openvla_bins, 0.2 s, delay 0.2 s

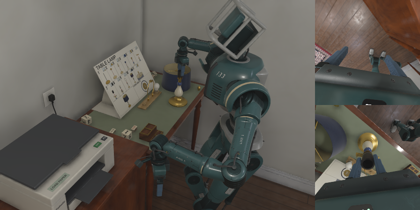R 152 -211 2094, -3 84 54, 37 51 -77, 34. L -1 328 1361, -4 85 53, -13 -53 84, 110. Base. Camera 1885, 4 -84 -54

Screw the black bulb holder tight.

128 128 128 128 128 128 114 128 128 128 128 128 128 255 128 128 128
